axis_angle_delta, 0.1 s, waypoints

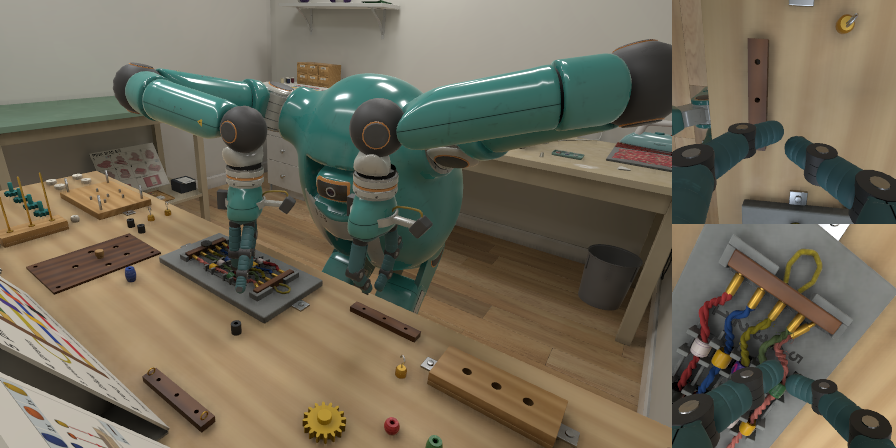R 423 14 55, 5 2 -100, 80 59 5, 48, tips 0 -9 145, 12 104 128, -12 8 147. L 381 243 93, -7 0 -100, 100 0 -7, 48, tips 0 9 145, 12 -9 146, -12 -103 128. Base. Camera 851 517 434, -73 -54 -42, -60 80 4

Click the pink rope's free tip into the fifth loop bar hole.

right position: -0.5 0.1 -0.3; rotation: -0.07 0.12 0.99 13.6; gripper: 4.9; thumb: 0.0 -0.1 0.1; index: 0.0 0.0 0.0; middle: 0.0 0.1 0.0
left position: 0.0 0.0 0.0; gripper: 4.8; thumb: 0.0 0.0 0.0; index: 0.0 0.0 0.0; middle: 0.0 0.0 0.0
base: 0.0 0.0 0.0
